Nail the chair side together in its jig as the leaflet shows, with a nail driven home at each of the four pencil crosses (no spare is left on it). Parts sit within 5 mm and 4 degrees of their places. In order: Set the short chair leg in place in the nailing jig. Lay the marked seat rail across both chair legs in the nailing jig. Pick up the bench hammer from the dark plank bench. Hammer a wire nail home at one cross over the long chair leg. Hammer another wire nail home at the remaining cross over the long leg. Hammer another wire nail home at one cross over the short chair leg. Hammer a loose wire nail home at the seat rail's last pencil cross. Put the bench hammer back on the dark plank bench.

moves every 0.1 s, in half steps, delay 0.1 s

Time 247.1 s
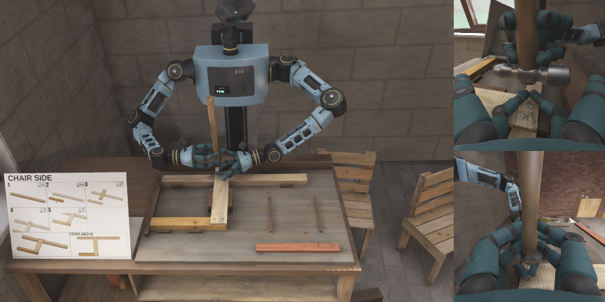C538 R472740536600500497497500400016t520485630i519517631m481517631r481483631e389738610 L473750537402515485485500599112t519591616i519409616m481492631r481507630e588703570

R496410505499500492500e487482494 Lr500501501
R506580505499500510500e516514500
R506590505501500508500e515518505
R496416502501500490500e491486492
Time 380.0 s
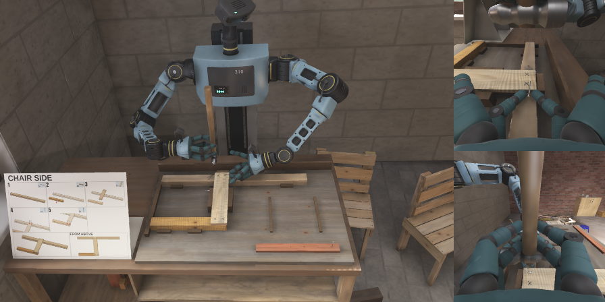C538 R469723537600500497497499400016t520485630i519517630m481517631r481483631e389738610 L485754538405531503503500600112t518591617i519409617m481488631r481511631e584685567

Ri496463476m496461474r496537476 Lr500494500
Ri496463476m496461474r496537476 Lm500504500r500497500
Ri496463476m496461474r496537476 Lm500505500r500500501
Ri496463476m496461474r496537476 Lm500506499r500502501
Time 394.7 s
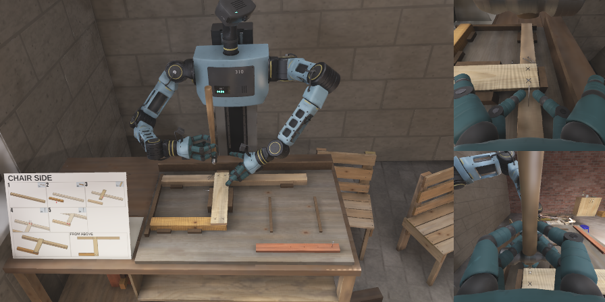C538 R469723537600500497497499400016t520485630i519517630m481517631r481483630e389738610 L484756536416553509511500599112t518591617i519409617m481487631r481513631e574672564

Ri496463476m496461474r496537475 L500498500m500490502r500501500
Ri496463476m496461474r496537475 L502500501500500506500
Ri496463476m496461474r496537475 L503500500501500511500m500492501
Ri496463476m496461474r496537475 L504500501500500518500m500496501
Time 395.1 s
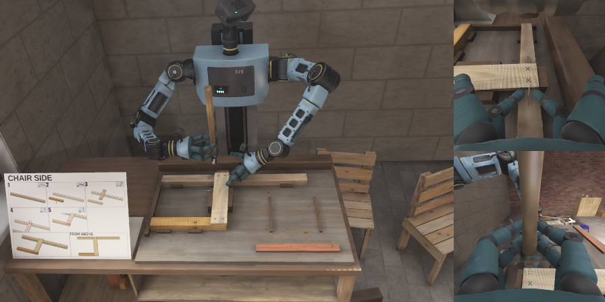C538 R469723537600500497497499400016t520485630i519517630m481517631r481483630e389738610 L484755536416553509511500599112t518591617i519409617m481484632r481514631e574672564

Ri496463476m496461474r496537475 L504500501500500521500m500499500
Ri496463476m496461474r496537475 L504500501502498523500m500504499
Ri496463476m496461474r496537475 L504500501502500523500m500508498
Ri496463476m496461474r496537475 L504500501503500521500m500511497
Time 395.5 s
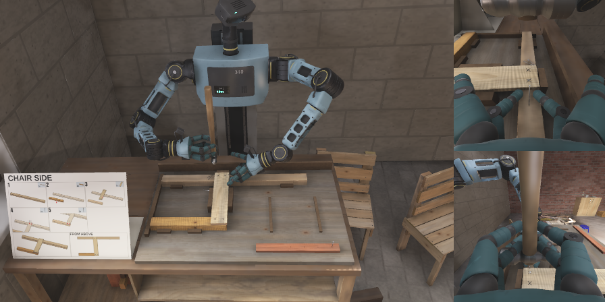C538 R469723537600500497497499400016t520485630i519517630m481517631r481483630e389738610 L485755536410542509510500599112t518591617i519409617m481482632r481514631e579679565

Ri496463476m496461474r496537475 L504502501502500520500m500504499
Ri496463476m496461474r496537475 Lm500499500
Ri496463476m496461474r496537475 L500500503
Ri496463476m496461474r496537475 Lm500497501
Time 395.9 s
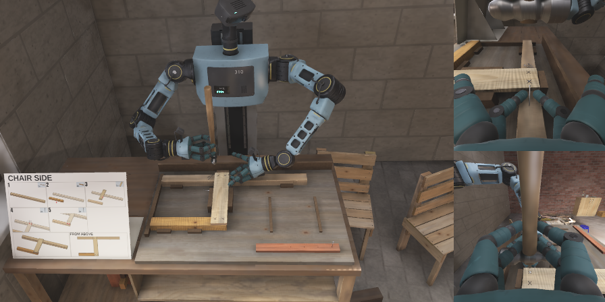C538 R469723537600500497497499400016t520485630i519517630m481517631r481483630e389738610 L486756536406531510510500599112t518591617i519409617m481488630r481514631e581686565

Ri496463476m496461474r496537475
Ri496463476m496461474r496537475
Ri496463476m496461474r496537475
Ri496463476m496461474r496537475
Ri496463476m496461474r496537475 Lm500505500r500494500
Ri496463476m496461474r496537475
Ri496463476m496461474r496537475 Lm500505500
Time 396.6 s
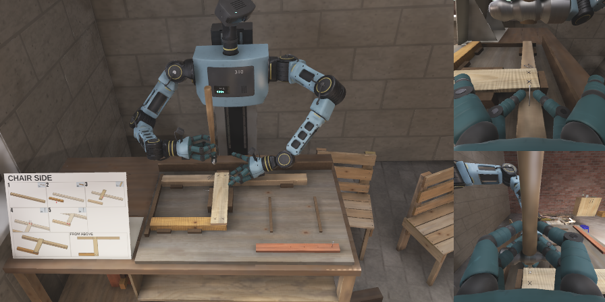C538 R469723537600500497497499400016t520485630i519517630m481517631r481483630e389738610 L485756536405531510510500599112t518591617i519409617m481488631r481512631e582686565

Ri496463476m496461474r496537475
Ri496463476m496461474r496537475
Ri496463476m496461474r496537475
Ri496463476m496461474r496537475
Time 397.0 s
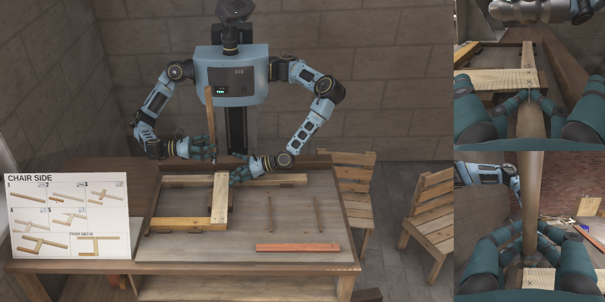C538 R469723537600500497497499400016t520485630i519517630m481517631r481483630e389738610 L485756536405531510510500599112t518591617i519409617m481491631r481509631e581686565

Ri496463476m496461474r496537475
Ri496463476m496461474r496537475
Ri496463476m496461474r496537475
Ri496463476m496461474r496537475
Ri496463476m496461474r496537475
Ri496463476m496461474r496537475
Ri496463476m496461474r496537475
Ri496463476m496461474r496537475
Ri496463476m496461474r496537475
Ri496463476m496461474r496537475
Ri496463476m496461474r496537475 L502496501
Ri496463476m496461474r496537475 L502494501
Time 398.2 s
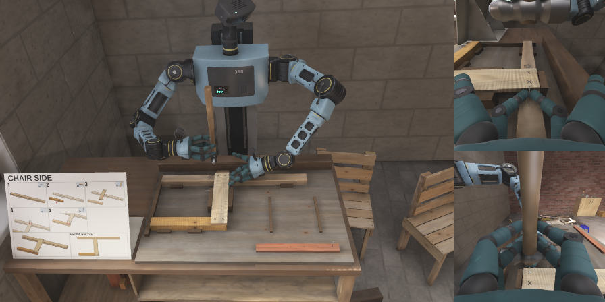C538 R469723537600500497497499400016t520485630i519517630m481517631r481483630e389738610 L485755536405531510510500599112t518591617i519409617m481491631r481509631e582686565

Ri496463476m496461474r496537475 L503488503
Ri496463476m496461474r496537475 L502482504
Ri496463476m496461474r496537475 L497476503
Ri496463476m496461474r496537475 L489474504500498503500
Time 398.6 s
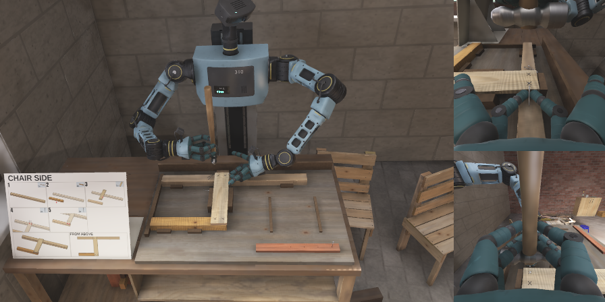C538 R469723537600500497497499400016t520485630i519517630m481517631r481483630e389738610 L486753536405531510510500599112t518591617i519409617m481491631r481509631e582684565

Ri496463476m496461474r496537475 L473480503499492507500
Ri496463476m496461474r496537475 L456488502501488511500
Ri496463476m496461474r496537475 L442496503501484514500
Ri496463476m496461474r496537475 L438498502500482516500
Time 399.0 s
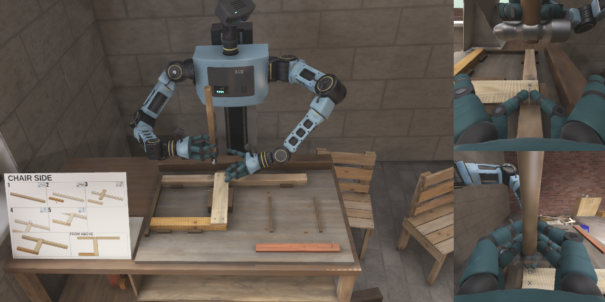C538 R469723537600500497497499400016t520485630i519517630m481517631r481483630e389738610 L480750536404527505505500600112t518591617i519409617m481491631r481509631e582685566

Ri496463476m496461474r496537475 L436500504498480517500
Ri496463476m496461474r496537475 L436500504498480517500
Ri496463476m496461474r496537475 L446500504500484513500
Ri496463476m496461474r496537475 L459500505499486510500
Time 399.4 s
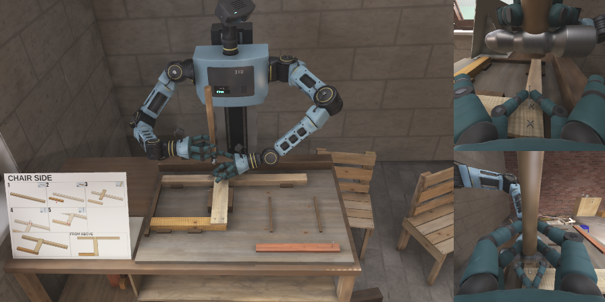C538 R469723537600500497497499400016t520485630i519517630m481517631r481483630e389738610 L467750536402517493493500600112t518591617i519409617m481491631r481509631e581700565

Ri496463476m496461474r496537475 L476500503
Ri496463476m496461474r496537475
Ri496463476m496461474r496537475
Ri496463476m496461474r496537475
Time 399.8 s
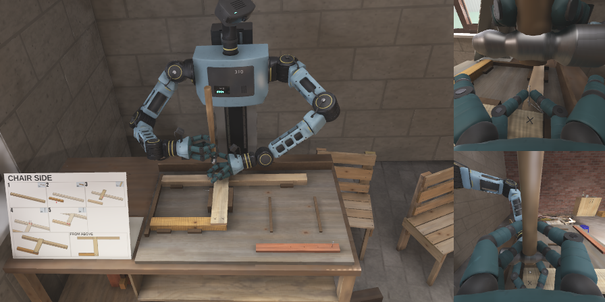C538 R469723537600500497497499400016t520485630i519517630m481517631r481483630e389738610 L464750536402514489489500599112t518591617i519409617m481491631r481509631e580704566

Ri496463476m496461474r496537475
Ri496463476m496461474r496537475
Ri496463476m496461474r496537475 L500502503
Ri496463476m496461474r496537475 L500508503
Ri496463476m496461474r496537475 L502512501500500497500
Ri496463476m496461474r496537475 L504512501
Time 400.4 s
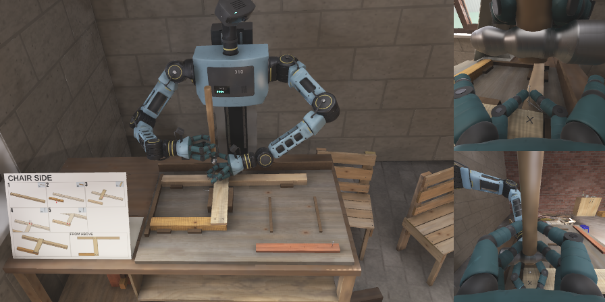C538 R469723537600500497497499400016t520485630i519517630m481517631r481483630e389738610 L464751536402514489489500599112t518591617i519409617m481491631r481509631e580705566

Ri496463476m496461474r496537475 L506508502
Ri496463476m496461474r496537475 L507502504
Ri496463476m496461474r496537475 L507498504500500503500
Ri496463476m496461474r496537475 L507494504
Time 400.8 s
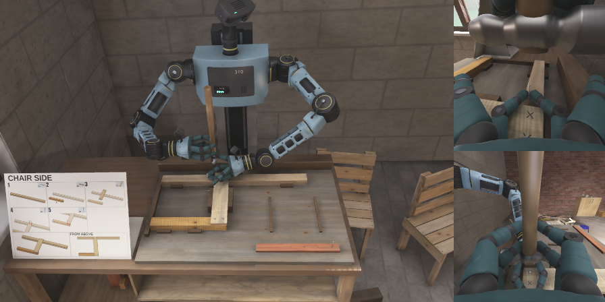C538 R469723537600500497497499400016t520485630i519517630m481517631r481483630e389738610 L465753536402515489489500599112t518591617i519409617m481491631r481509631e580705566

Ri496463476m496461474r496537475 L509492502500500506500
Ri496463476m496461474r496537475 L509492502
Ri496463476m496461474r496537475 L510492503498500506500
Ri496463476m496461474r496537475 L510494503498500506500
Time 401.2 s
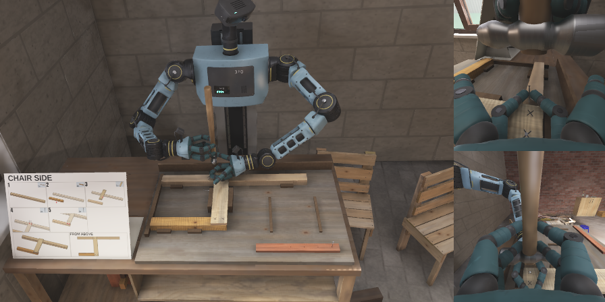C538 R469723537600500497497499400016t520485630i519517630m481517631r481483630e389738610 L466752536401512489489500599112t518591617i519409617m481491631r481509631e582705566

Ri496463476m496461474r496537475 L510494503
Ri496463476m496461474r496537475 L510494503
Ri496463476m496461474r496537475 L510496503
Ri496463476m496461474r496537475 L509496505
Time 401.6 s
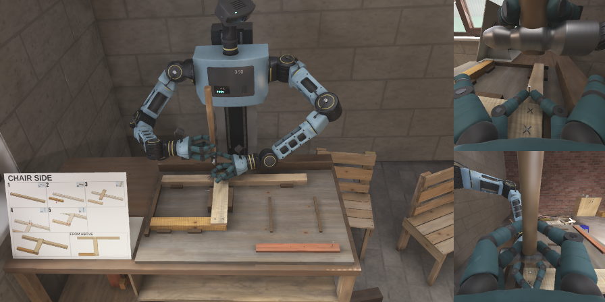C538 R469723537600500497497499400016t520485630i519517630m481517631r481483630e389738610 L468751536401511489489501599112t518591617i519409617m481491631r481509631e583705567

Ri496463476m496461474r496537475 L507498504
Ri496463476m496461474r496537475
Ri496463476m496461474r496537475 L503496503
Ri496463476m496461474r496537475 L503492503
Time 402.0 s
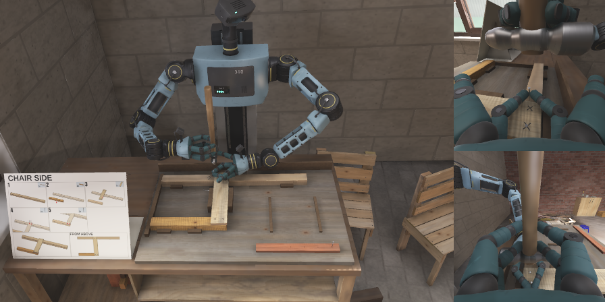C538 R469723537600500497497499400016t520485630i519517630m481517631r481483630e389738610 L469751536401511489489501599112t518591617i519409617m481491631r481509631e584705568

Rt500523490i496463476m496461474r496537475 L503486503
Ri496463476m496461474r496537475 L503482503
Ri496463476m496461474r496537475 L509484505500498500500
Rt501523489i496463476m496461474r496538475 L516488506500496500500
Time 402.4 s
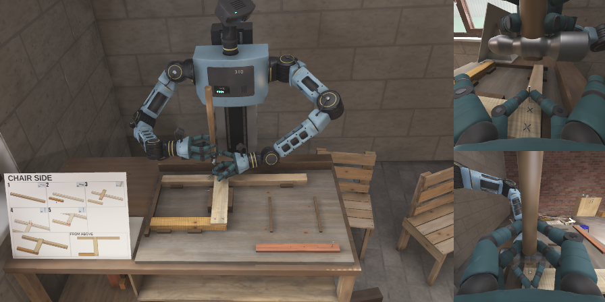C538 R469723537600500497497499400016t520484630i519517630m481517631r481483631e389738610 L469748536401511489489500599112t518591617i519409617m481491631r481509631e584703568

Ri496463476m496461474r496538475 L520492507500494500500
Ri496463476m496461474r496538475 L518494507
Rt500523489i496463476m496461474r496538475 L512496505
Ri496463476m496461474r496538475
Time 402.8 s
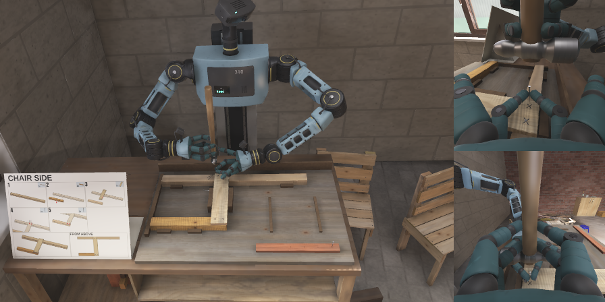C538 R469723537600500497497499400016t521485630i519517630m481517631r481483631e389738610 L473747537402511486486500599112t518591617i519409617m481491631r481509631e588703570

Ri496463476m496461474r496538475
Ri496463476m496461474r496538475
Ri496463476m496461474r496538475
Ri496463476m496461474r496538475
R503500503i496463476m496461474r496538475 L499500502
R506504502i496463476m496461474r496538475 L496504502
R509510502i496463476m496461474r496538475 L494508500500498500500
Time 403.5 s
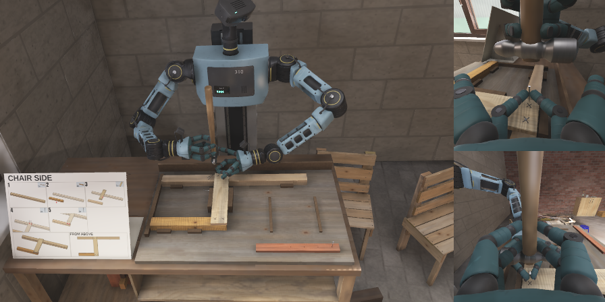C538 R470724537600500497497499400016t520484630i519517630m481517631r481483631e389738610 L473747537402511486486500599112t518591617i519409617m481491631r481509631e588703570

R511512502i496463476m496461474r496538475 L493510502
R511512502i496463476m496461474r496538475 L496510502
R510508501i496463476m496461474r496538475 L497506503
R506504502i496463476m496461474r496538475 L500504503
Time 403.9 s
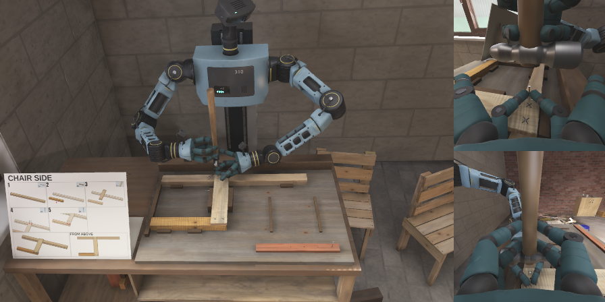C538 R471726537600500497497499400016t520484630i519517630m481517631r481483631e390739610 L472749537402511486486500599112t518591617i519409617m481491631r481509631e587705570

Ri496463476m496461474r496538475 L503502503
Ri496463476m496461474r496538475
Ri496463476m496461474r496538475 L506500502
Ri496463476m496461474r496538475
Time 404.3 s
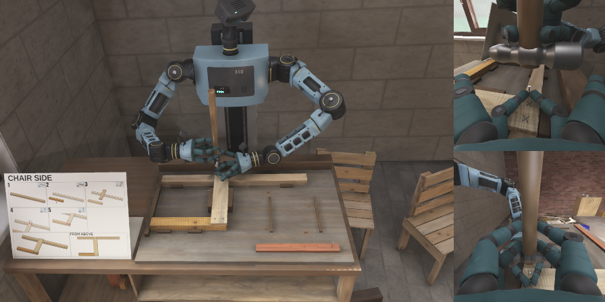C538 R472727537600500497497499400016t520484630i519517630m481517631r481483631e390740610 L472750537402511486485500599112t518591617i519409617m481491631r481509631e587705570

Ri496463476m496461474r496538475 L506498502
Ri496463476m496461474r496538475 L505498504
Ri496463476m496461474r496538475
Ri496463476m496461474r496538475
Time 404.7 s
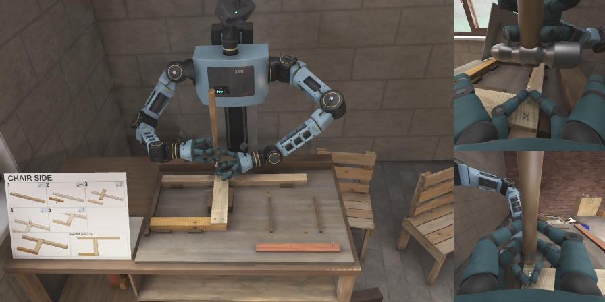C538 R472727537600500497497499400016t520484630i519517630m481517631r481483631e390740610 L473750537402511486485500599112t518591617i519409617m481491631r481509631e588705570

Ri496463476m496461474r496538475
Ri496463476m496461474r496538475
Ri496463476m496461474r496538475
Ri496463476m496461474r496538475
R500498503i496463476m496461474r496538475
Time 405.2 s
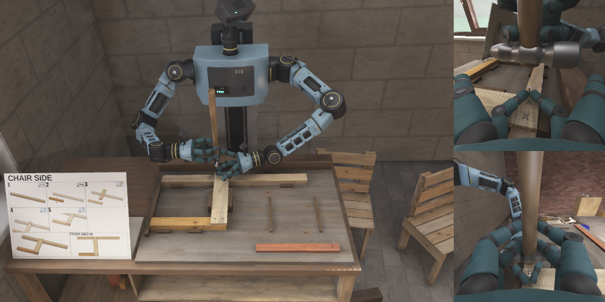C538 R472727537600500497497499400016t520484630i519517630m481517631r481483631e390740610 L473750537402511486485500599112t518591617i519409617m481491631r481509631e588705570

R502504504i496463476m496461474r496538475
R500512506i496463476m496461474r496538475
R502510507i496463476m496461474r496538475
R502510504i496463476m496461474r496538475
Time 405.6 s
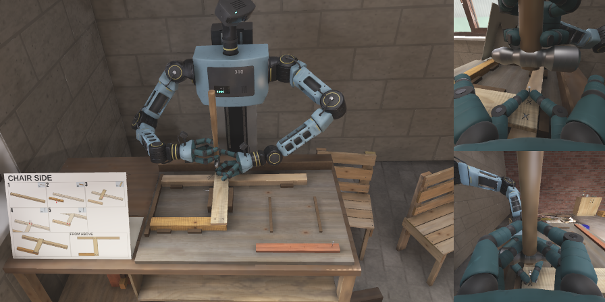C538 R472728537600500497497499400016t520484630i519517630m481517631r481483631e391740611 L473750537402511486486500599112t518591617i519409617m481491631r481509631e588705570

R500550500i496463476m496461474r496538475
R498594496i496463476m496461474r496538475e522518505
R497544495i496463476m496461474r496538475e510506498
R498452496i496463476m496461474r496538475e490484484
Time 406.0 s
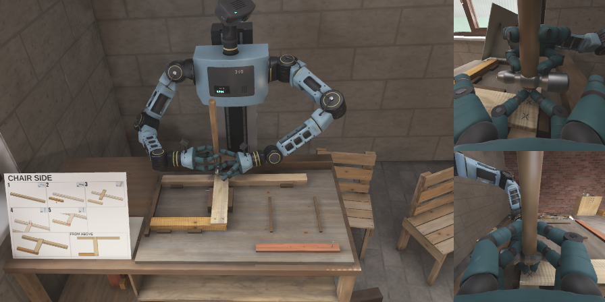C538 R472737537600499497497499400016t520484630i519517630m481517631r481483631e393742611 L473749537402511485485500599112t518591617i519409617m481491631r481508631e588705570

R497428497i496463476m496461474r496538475e483480483 L502500501
Ri496463476m496461474r496538475e489484488
R500478503i496463476m496461474r496538475
Ri496463476m496461474r496538475
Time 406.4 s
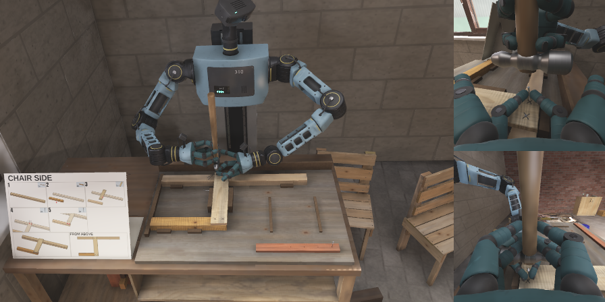C538 R471729536600500497497499400016t520484630i519517630m481517631r481483631e391739610 L473750537402511486486500599112t518591617i519409617m481491631r481508631e588705570

Ri496463476m496461474r496538475
Ri496463476m496461474r496538475
R502498507i496463476m496461474r496538475
R504498514i496463476m496461474r496538475
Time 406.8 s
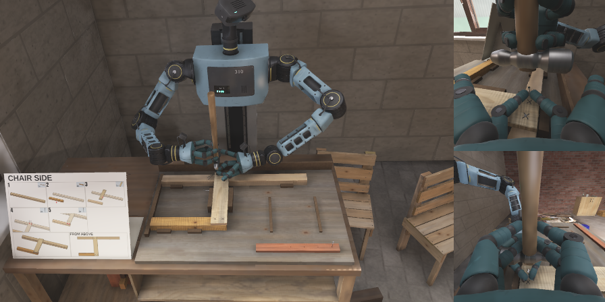C538 R471729536600500497497499400016t520484630i519517630m481517631r481483631e391739609 L473750537402511486485500599112t518591617i519409617m481491631r481508631e588705570

Ri496463476m496461474r496538475
R503504508i496463476m496461474r496538475
R500550500i496463476m496461474r496538475
R500594497i496463476m496461474r496538475
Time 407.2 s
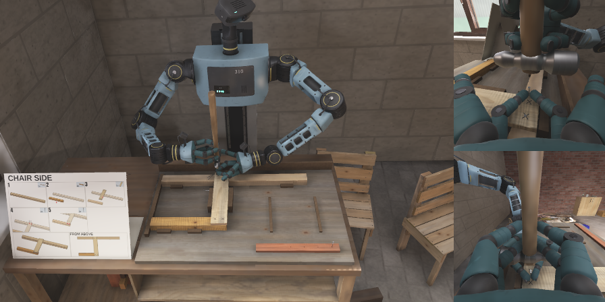C538 R472729538600500497497499400016t520484630i519517630m481517631r481483631e390740611 L473750537402511486486500599112t518591617i519409617m481491631r481508631e588705570

R498542496i496464476m496461474r496538475
R498452496i496463476m496461474r496538475
R497430497t498525486i500464477m500462476r500537477
R498444499 Lm500502500
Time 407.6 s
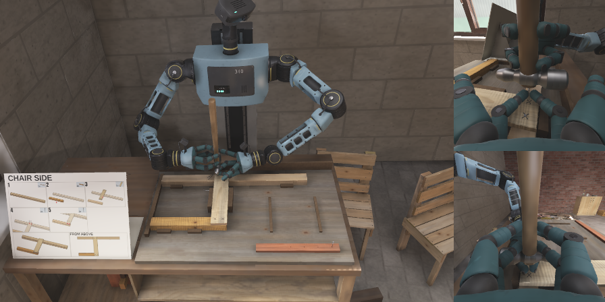C538 R471731536600500497497499400016t520485630i519517630m481517631r481483631e392740610 L473750537402511486486500599112t518591617i519409617m481491631r481508631e588705570

Lm500501500
Lr500499501
Lr500498501
Lm500500499
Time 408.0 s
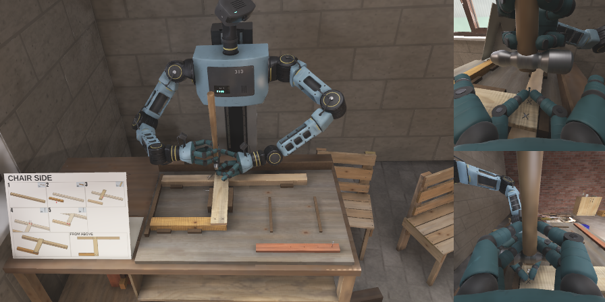C538 R471729536600500497497499400016t519485630i519517630m481517631r481483631e391740610 L473750537402511486485500599112t518591617i519409617m481492631r481509631e588705570

Lm500494500r500506501
Lm500494499r500506499
Lm500492500r500506499
Lr500506499
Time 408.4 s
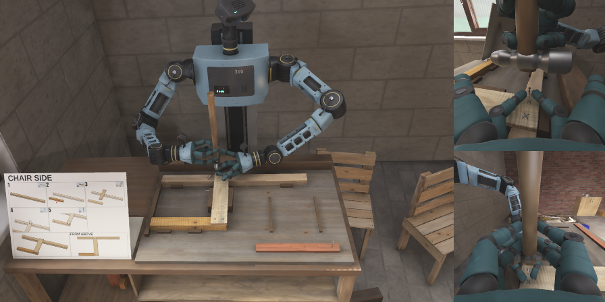C538 R471729536600500497497499400016t519485630i519517630m481517631r481483631e391740610 L473750537402511486485500599112t518591617i519409617m481487631r481513632e588705570

hold
Lr500502500
hold
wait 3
R496436505499500489500e494490492 L507498504
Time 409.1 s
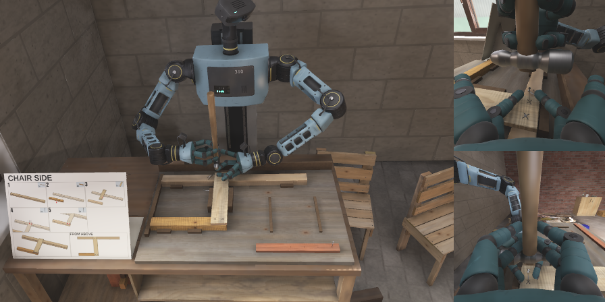C538 R471729536600500497497499400016t519485630i519517630m481517631r481483631e391740610 L473750537402511486485500599112t518591617i519409617m481483631r481517631e588705570

R496408507499500483500 L515498505
R502532507501500498500 L519498506
R509670505501500517500 L519498506
R505576504500500506500t500525487i499464477m499461475r499537476e509514508
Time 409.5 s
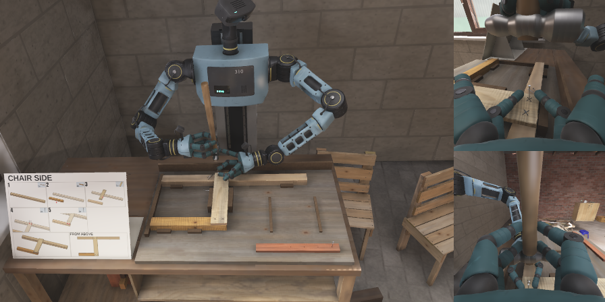C538 R471727537600497497497499400016t519485630i519517630m481517631r481483631e392741611 L475750538402511485485500599112t518591617i519409617m481483631r481517631e590704572

R495402503499500489500i499464477m499461475r499537476 L504500501
R497462503500500497500i499464477m499461475r499537477
R506616505501498514500i499464477m499461475r499537477
R505554504502500504500i499464477m499461475r499537476e509510505
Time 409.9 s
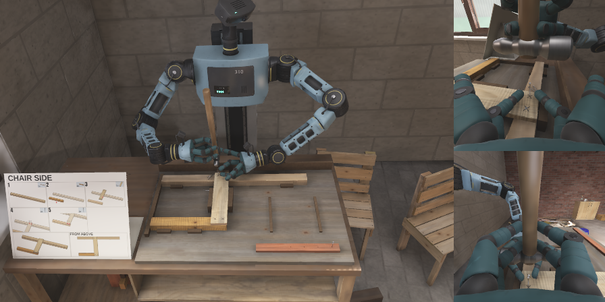C538 R471726536600496497497499400016t519485630i519517630m481517631r481483631e391740610 L476750537402511486485500599112t518591617i519409617m481483631r481517631e590704572

R496390505500500487500i499464477m499461475r499537476e488482487
R497460503500500497500e490492497
R506608505500498513500e515514507
R503548505499500504500e507508504
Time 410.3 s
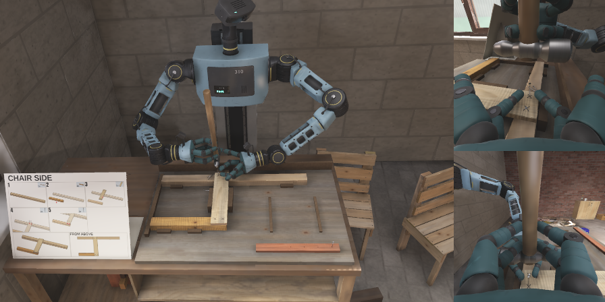C538 R471727536600496497497499400016t519485630i519517630m481517631r481483631e391740610 L476750537402511486485500599112t518591617i519409617m481483631r481517631e590704572

R495388506499500486500e489484488
R497460503501500496500e494494498
R505606504501498514500e516516506
R503548503500500506500e507508504
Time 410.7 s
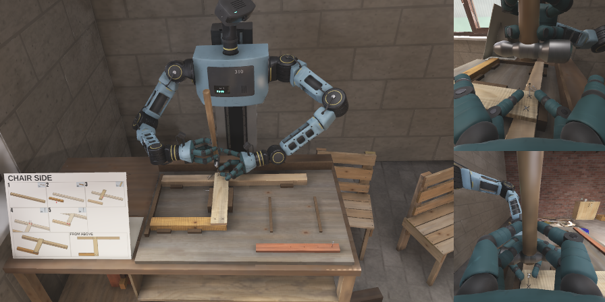C538 R471731537600497497497499400016t519485630i519517630m481517631r481483631e392742611 L476750537402511486485500599112t518591617i519409617m481483631r481517631e590704572

R496388505500500487500e488484487
R497458503501500496500e493494496 L502500501
R506606505500498513500e516516506
R503548505500500506500e509508505
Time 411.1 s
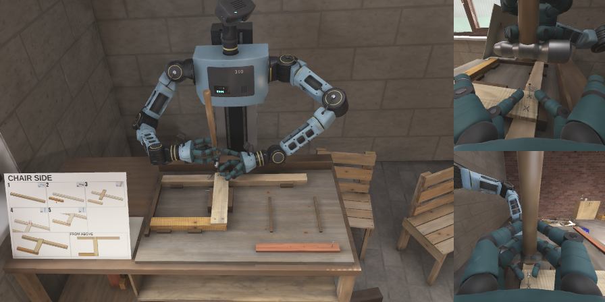C538 R471727536600496497497499400016t519485630i519517630m481517631r481483630e391740610 L476750537402511486486500599112t518591617i519409617m481483631r481517631e590704572

R495374506499500486500e487480484
R496364505501500490500
R503460505500498506500
R506530505501500511500
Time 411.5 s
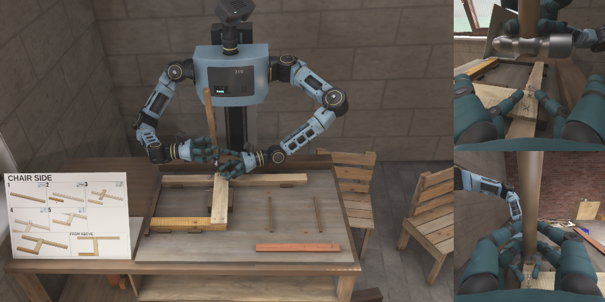C538 R471722537600496497497499400016t519485630i519517630m481517631r481483630e390739609 L476750537402511486486500599112t518591617i519409617m481483631r481517631e590704572

R505528504
hold
hold
hold
